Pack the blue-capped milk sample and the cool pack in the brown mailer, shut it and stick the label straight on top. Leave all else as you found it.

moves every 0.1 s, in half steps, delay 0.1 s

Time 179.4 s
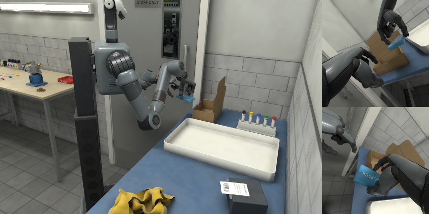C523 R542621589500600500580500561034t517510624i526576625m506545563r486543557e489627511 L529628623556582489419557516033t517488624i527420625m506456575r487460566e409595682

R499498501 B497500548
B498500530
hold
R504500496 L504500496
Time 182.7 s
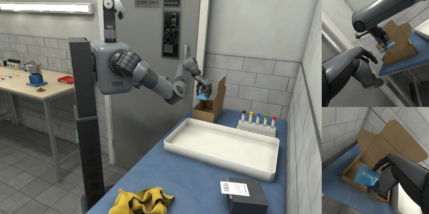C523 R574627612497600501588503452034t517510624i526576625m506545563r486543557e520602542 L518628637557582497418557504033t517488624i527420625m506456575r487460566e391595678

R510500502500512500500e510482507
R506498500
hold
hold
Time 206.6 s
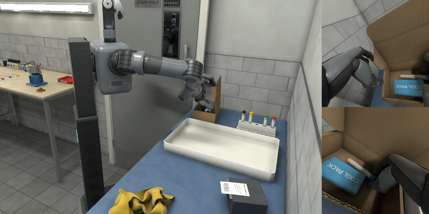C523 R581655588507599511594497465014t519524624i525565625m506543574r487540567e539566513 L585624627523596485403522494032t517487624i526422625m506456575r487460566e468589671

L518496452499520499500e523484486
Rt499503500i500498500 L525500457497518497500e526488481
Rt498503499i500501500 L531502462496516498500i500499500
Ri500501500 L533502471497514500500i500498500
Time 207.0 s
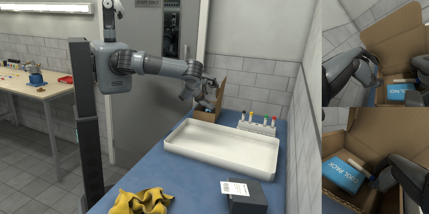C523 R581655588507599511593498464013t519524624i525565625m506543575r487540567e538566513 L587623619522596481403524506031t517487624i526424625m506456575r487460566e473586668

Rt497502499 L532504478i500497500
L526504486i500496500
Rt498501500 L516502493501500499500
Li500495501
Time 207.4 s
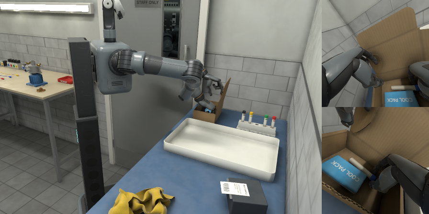C523 R580655588507599512593498464011t518527623i525566625m506543575r487540567e538566513 L593623613521595477404524514031t517487624i526423624m506456575r487460566e478584663

Rt498501501 L501498501500500500500
Rt497501501 L497494503
L491486505i500497500
L487480507
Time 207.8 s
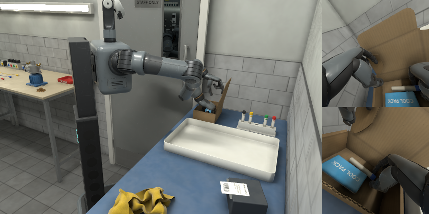C523 R581655588507599512593498464011t517528624i525566625m506543575r487540567e538566513 L594622613521595478404525514033t517487624i527420625m506456575r487460566e478584663

L481472507
Rt498500500 L477466508
L479470509
L484476507
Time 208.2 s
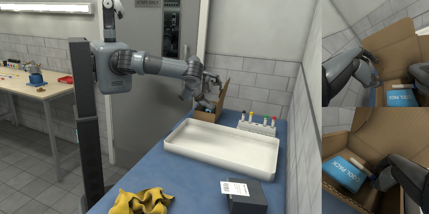C523 R581655588507599512593498464011t517528624i525566625m506543575r487540567e538566513 L589616615522595478404525514034t517487624i527419625m506456575r487460566e475582668

L490484504
L494490503i500502500
hold
hold
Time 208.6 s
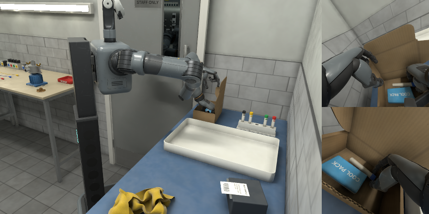C523 R581655588507599512593498464011t517528624i525566625m506543575r487540567e538566513 L586612616522595478404525514034t517487624i527418625m506456575r487460566e473581671

Rt498499499
hold
hold
hold
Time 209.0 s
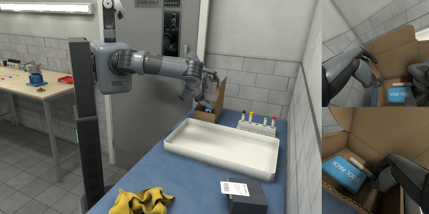C523 R581655588507599512593498464011t517527623i525566625m506543575r487540567e538566513 L586612616521595478404525514033t517488624i527420625m506456575r487460566e473581671

hold
Rt498500501 L504502499
hold
hold
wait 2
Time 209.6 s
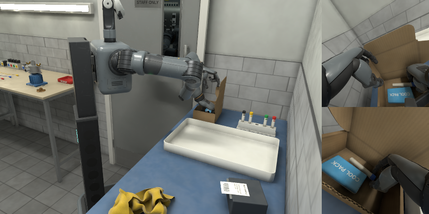C523 R581655588507599512593498464010t516528623i525566625m506543575r487540567e538566513 L586612616521595478404525514033t517488624i527420625m506456575r487460566e473581671

R497500497t499492500i501506500 L493490507t500495500i499505500
R494482500t499484500i501511500e501482499 L484478515t500490500i499511500
R490446504t500480500i501513500e503466494 L478472518t500489500i499512500
R480420505500496497500t501490500e500456480 L477472516t500490500i499506500
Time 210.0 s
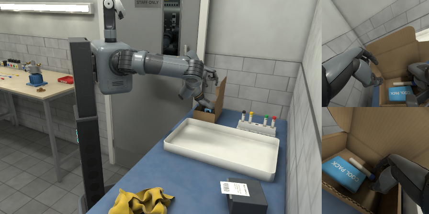C523 R580652588506599511593498464024t515518624i526573625m506543575r487540567e539564513 L584609618521595478404525514024t517482624i526427625m506456575r487460566e471580673

R466420494499490493500t501497500e496456467 L481490507500502503500t500497500i499505500e490488513
R455432476496486487500t501502500e492460457 L493510496501502507500i500502500e504490499
R447448462496480482500e487466446 L502534484504504513500t500496499i499507499m500500499e516494488
R444456454496476479500e482472437 L502554476505508517500t500498500i500501500m500500501
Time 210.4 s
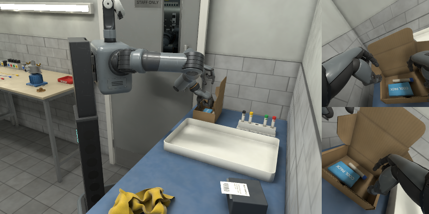C523 R573637586512599511595492470033t516511624i527580625m506543575r487540567e538555506 L581607619519596478404523515015t517476624i525433625m506456575r487460566e469578675

R464444454496480482500e477466436 L501568469507510521500m500500501
R487426460497484486500e472458439 L501578466508512526500m500500501
R505410468497486489500 L503580469507510524500
R516406471497488491500 L506576475507508519500m500500499
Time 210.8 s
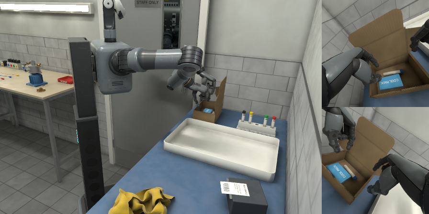C523 R566624577524596511596478485033t517512624i527580625m506543575r487540567e533547492 L581622613502598482403506523012t517474624i525434625m506456576r487460566e476578669

R523404467497490491500 L510570479504506513500
R526414461497490489500 L512568483503504509500
R534454451497488489500 L514564486
R539504443497488489500 L517558489
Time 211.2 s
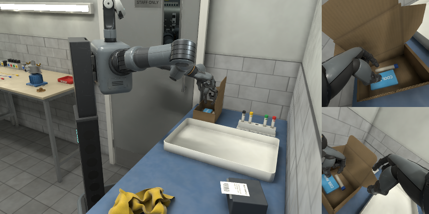C523 R571602568531594512595470495033t517512624i527580625m506543575r487540567e523539479 L583639608489598485404494527013t517474624i525434625m506456575r487460566e482581659

R542550443499488490500e468514461 L519552490
R535572453499490490500e485518478 L517544492
R518552472500494494500 L510532496
R503518492 L506518500
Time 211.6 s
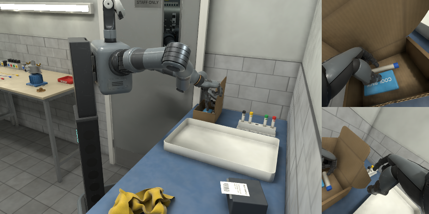C523 R580613557536592513593463503033t517512624i527580625m506543575r487540567e517541470 L587650606489598485404494527013t517474624i525434625m506456575r487460566e485586651

L501508501
hold
hold
hold
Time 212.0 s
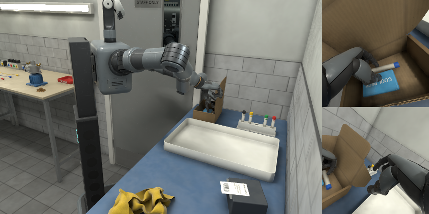C523 R579613557537592514593463503033t517512624i527580625m506543575r487540567e516542470 L587652606490598485404494527012t517474624i525434625m506456575r487460566e486586649

hold
hold
L500504500t500500499
L500508500
L500512500
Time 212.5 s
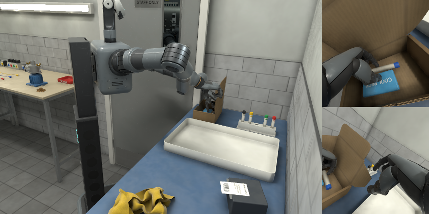C523 R579613557536592514593463503033t517512624i527580625m506543575r487540567e516542470 L587652606490598485404494527013t517474624i525434625m506456575r487460566e486586648

L500512500t500499500
L499514501
R503502500 L499514499
L499516499
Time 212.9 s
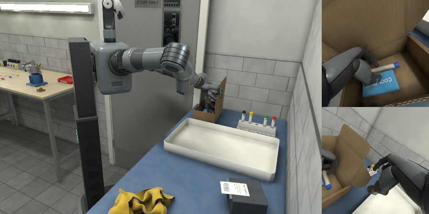C523 R579613557537592514593463503033t517512624i527580625m506543575r487540567e516542470 L587652606490598485404494527013t517474623i525434625m506456575r487460566e486586648

hold
hold
Lt501499501
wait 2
L500518500
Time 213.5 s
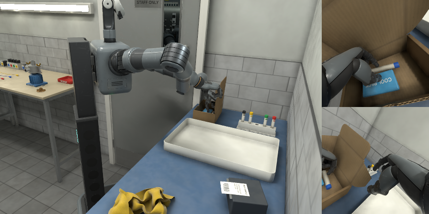C523 R579613557537592514593463503033t517512624i527580625m506543575r487540567e516542470 L587652606489598486404494527013t517474624i525434625m506456575r487460566e486586648

hold
hold
R504512502 Lt500498500
R504526502
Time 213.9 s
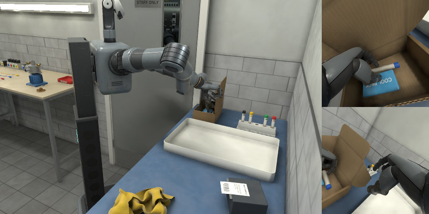C523 R579613557537592514593463503033t517512624i527580625m506543575r487540567e516542470 L588652606489598486404494527013t517474624i525434625m506456575r487460566e486586648

R503542503499500499500
R498550507
R487542512
R474526516499500501500 L499518501t501498500
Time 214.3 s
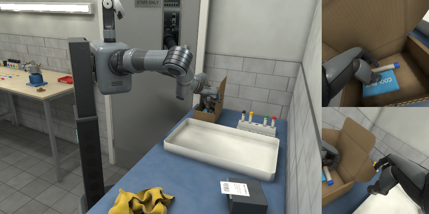C523 R578622558537592513592462503033t517512624i527580625m506543575r487540567e520546472 L588652606489598486404494527013t517474624i525434625m506456575r487460566e486586648

R466514519
R463506519
R464506523
R468508525e518502522
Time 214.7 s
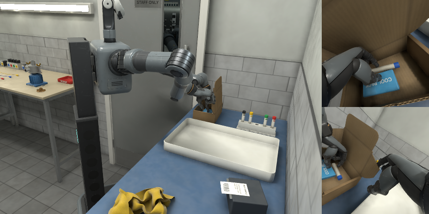C523 R570624562537592513592462503033t517512624i527582625m506543575r487540567e522548474 L587652606489598486404494527012t517474624i525434625m506456575r487460566e486586648

R477506522e515502519
R485504517i500496500
R493504510 Li500499499
Ri499495500 Lt500499500
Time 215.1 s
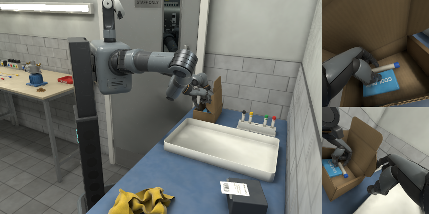C523 R566625565537592513592462503034t517512624i527583625m506543575r487540567e525549478 L587652606490598486404494527012t517474624i525434625m506456575r487460566e486586648

Ri499494500
hold
Ri499494500
hold
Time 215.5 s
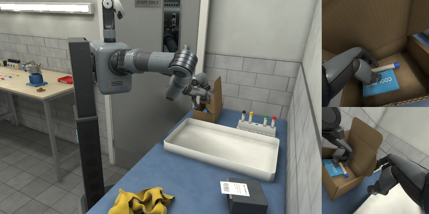C523 R565625565537592513592462503033t517512624i527581625m506543575r487540567e525550478 L587652606490598486404494527012t517473623i525433624m506456575r487460566e486586648

hold
Li500500501
Lt499500501
hold
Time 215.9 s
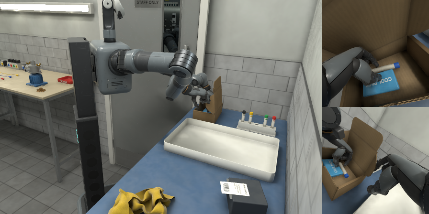C523 R565625565537592513592462503032t517512624i526579625m506543575r487540567e525550478 L587652606490598486404494527012t517473623i525433625m506456575r487460566e486586648

Lt499500500
Ri500497500
hold
Ri500498500
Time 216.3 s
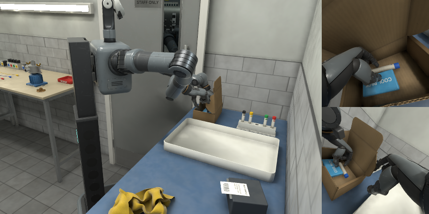C523 R565625565537592513592462503032t517512624i526579625m506543575r487540567e525550478 L587652606490598485404494527013t517474624i525433625m506456575r487460566e486586648

Ri500498499
R503502506
R500504517
R499504528i500499500
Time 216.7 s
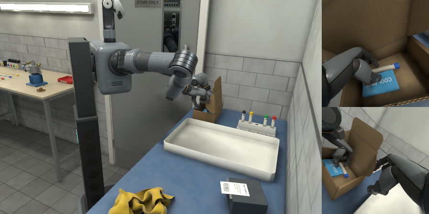C523 R565625566537592513592462503032t517513624i526579625m506543575r487540567e525550478 L587652606490598485404494527013t517474623i525433625m506456575r487460566e486587648

R505502537 Li500500499
R513498543
R523496542
R533496537
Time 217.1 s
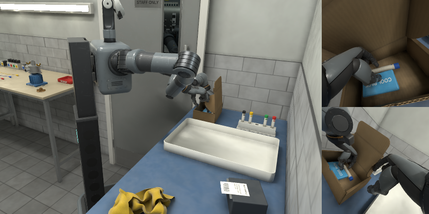C523 R566625573537592513593462503031t517513624i526578625m506543575r487540567e529552484 L587652606490598485404494527013t516474623i525433624m506456575r487460566e486587648

R538498531i500501500e514492526
R542500524i500502500 Li500500501
R545502518i500503500
R548504512 Lt500500501
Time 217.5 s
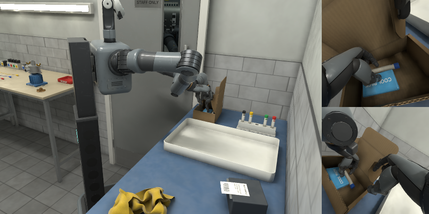C523 R572624579537592513592462504031t517513624i526577625m506543575r487540567e532551490 L587652606490598486404494527013t516474623i525433625m506456575r487460566e486587648

R548504504i500503500
R544504497i500503501
R535504494
R524504493i500504501
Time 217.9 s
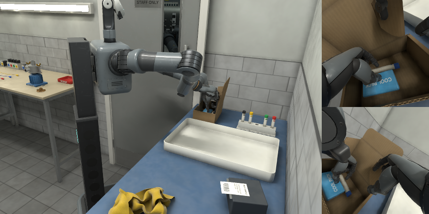C523 R582624580537592513592462504032t517513624i526579625m506543575r487540567e533552491 L587652606490598486404494527012t517474624i525433625m506456575r487460566e486586648

R514504495 L500518500
R507502499i500504500 Lt500501500
R498500504i500503499
R490498510i500503499e503494506
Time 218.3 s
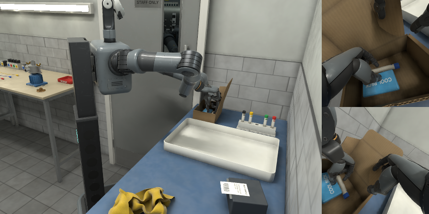C523 R584625579537592513592462504032t517513624i526580626m506543575r487540567e533552491 L587652606489598486404494527013t517474624i525433625m506456575r487460566e486586648

R476496518e505494514
R467496523
R466494525
R470494523 Lt501500500
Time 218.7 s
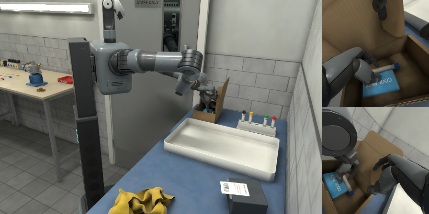C523 R578623583537592513592462504033t517513624i527581625m506543575r487540567e534551493 L588652606489598486404494527013t517474624i525433625m506456575r487460566e486587648

R480498517
R490500510i500499500
R497502506i500498500 Lt500499500
hold
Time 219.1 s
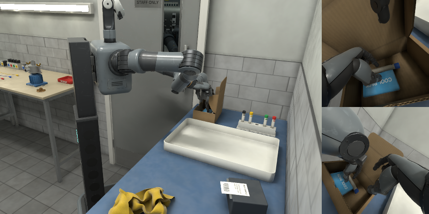C523 R573622586537592513592462504033t517513624i527582625m506543575r487540567e535552495 L588652606489598486404494527013t517474624i525433625m506456575r487460566e486587648

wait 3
R504504502
R507506502
hold
hold
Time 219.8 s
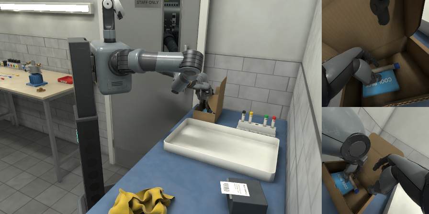C523 R574622586537592513592462504033t517513624i527580625m506543575r487540567e535552496 L587652606489598486404494527013t517474623i525433625m506456575r487460566e486587648

hold
R508468500500510503500t500504500i499495500e500480503
R514430500498518507500e498460507 L500518500
R520408500498524507500t500504500e497452508
R524404499497526508500t500499500i500500501e497452514
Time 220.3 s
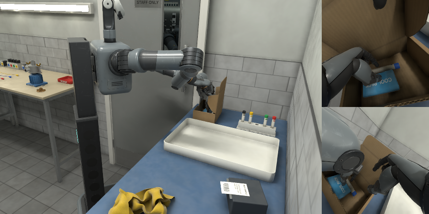C523 R575615586536593510593464497029t517515624i526577625m506543575r487540567e535548497 L588652606489598486404494527013t517475623i525433625m506456575r487460566e486586648

R533404496497530508500t500504500i499496500m500500499r500500499e498458521 Lt500498500
R544408494496532510500t500501500i500498500m500501500r500499500e499462525
R557434490496532510500t500503499i500496499r500499500e502474528
R565458487497532508500t500501500i500501500r500500501e505482534
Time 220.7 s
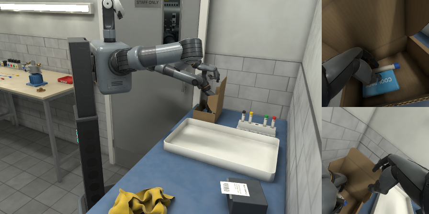C523 R581594584532595501593469478025t517518624i526574625m506544575r487540566e534539500 L587652606489598486404494527013t517474623i525433625m506456575r487460566e486586648

R555486488498524507500i500501500
R541502494497516506500
R523524495497508503500
R510538499500504500500
